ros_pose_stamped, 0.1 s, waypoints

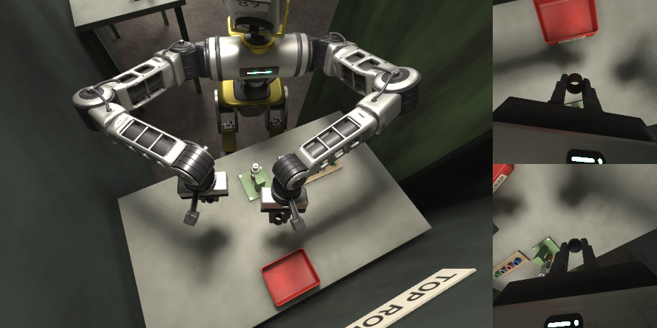R 460 -164 194, 0 0 -100, 0 -100 0, 24. L 521 21 149, 27 -4 -96, -9 -100 1, 27. Base. Camera 645 -80 793, -42 3 -91, 8 100 0
right_pose: {position: {x: 0.4600, y: -0.1643, z: 0.1936}, orientation: {x: 1.000, y: 0.000, z: 0.002, w: 0.000}}
right_gripper: {position: 0.0243}
left_pose: {position: {x: 0.5208, y: 0.0211, z: 0.1492}, orientation: {x: 0.989, y: -0.043, z: 0.137, w: 0.012}}
left_gripper: {position: 0.0274}
base: {forward: 0.0000, left: 0.0000, turn_left: 0.000}

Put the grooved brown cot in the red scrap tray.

right_pose: {position: {x: 0.4602, y: -0.1645, z: 0.1937}, orientation: {x: 1.000, y: 0.000, z: -0.002, w: -0.002}}
right_gripper: {position: 0.0000}
left_pose: {position: {x: 0.5543, y: 0.0251, z: 0.1381}, orientation: {x: 0.986, y: -0.047, z: 0.161, w: 0.012}}
left_gripper: {position: 0.0000}
base: {forward: -0.0006, left: 0.0000, turn_left: 0.000}
